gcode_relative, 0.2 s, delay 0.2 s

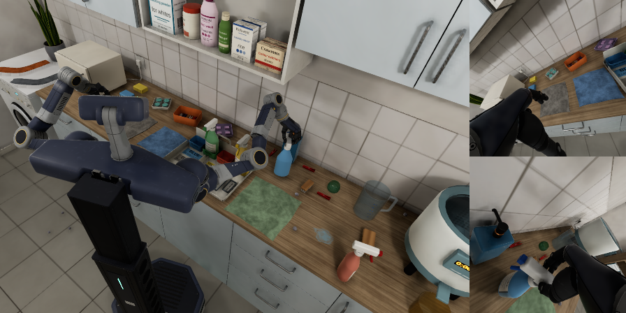R 598 -519 252, -18 -3 -98, 17 -98 0, 19, tips 15 28 124, 24 62 125, 6 62 125, -10 42 56, -22 42 51. L 444 380 342, 0 0 -100, -100 0 0, 96, tips 15 12 123, 24 -105 124, 6 -106 125, -10 -40 66, -21 -38 60. Base. Camera -545 -487 1197, 70 14 -70, 26 -96 7

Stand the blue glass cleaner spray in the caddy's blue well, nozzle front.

T1 G91 G1 X-1.3 Y2.8 Z3.4 A0.0 B-0.2 C6.4 S3.8
